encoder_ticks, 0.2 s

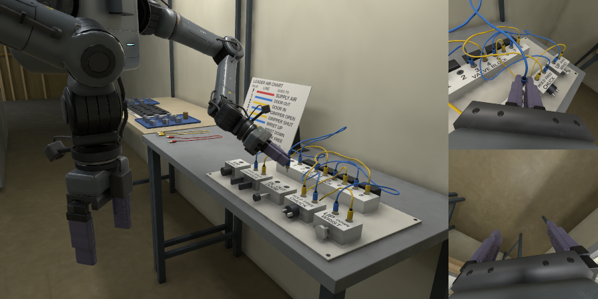R joints -34 97 8 136 -67 -14 136, 261 -384 158, 0 0 -100, 0 100 0, 94. L joints 66 47 -122 115 36 -58 -105, 509 154 130, 84 -12 -53, -14 -99 0, 11. Torso joints 573. Base. Camera 549 -805 456, -21 93 -30, 97 23 1
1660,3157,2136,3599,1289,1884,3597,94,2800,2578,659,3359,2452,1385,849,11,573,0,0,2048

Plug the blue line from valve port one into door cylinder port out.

1659,3157,2137,3599,1291,1885,3596,94,2766,2517,632,3293,2550,1380,814,0,573,0,0,2048
